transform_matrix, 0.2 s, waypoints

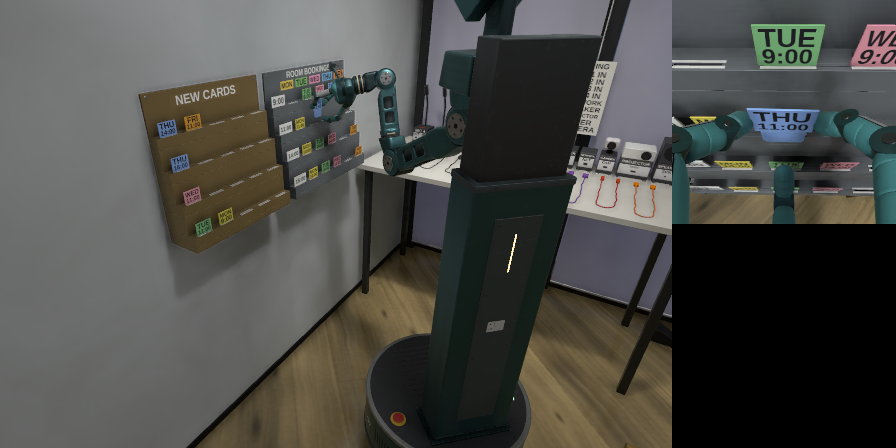R 557 308 1068, 57 59 -58, 42 -81 -41, 55, tips 0 -37 152, 31 18 152, -29 17 151. Base. Camera -862 534 1367, 87 -17 -46, -19 -98 -1
matrix: 0.708 0.417 0.571 0.557 0.006 -0.811 0.585 0.308 0.707 -0.411 -0.576 1.068; gripper: 0.055; thumb: 0.000 -0.037 0.152; index: 0.031 0.018 0.152; middle: -0.029 0.017 0.151
base: 0.000 0.000 0.000

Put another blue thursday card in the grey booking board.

matrix: 0.706 0.416 0.573 0.596 0.005 -0.812 0.583 0.269 0.708 -0.409 -0.576 1.068; gripper: 0.040; thumb: 0.000 -0.035 0.152; index: 0.028 0.016 0.152
